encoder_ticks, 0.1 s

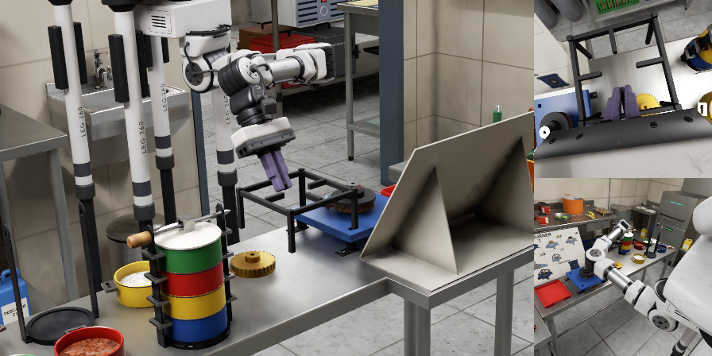R joints -6 98 83 84 113 85 -69, 815 -367 178, 53 -10 -84, -17 -99 1, 8. Torso joints 680. Camera 1888 -1534 760, -65 68 -34, 74 67 -5
1985,3165,2995,3007,3335,3021,1260,8,680

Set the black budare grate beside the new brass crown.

2038,3146,3023,2955,3367,2994,1251,0,680
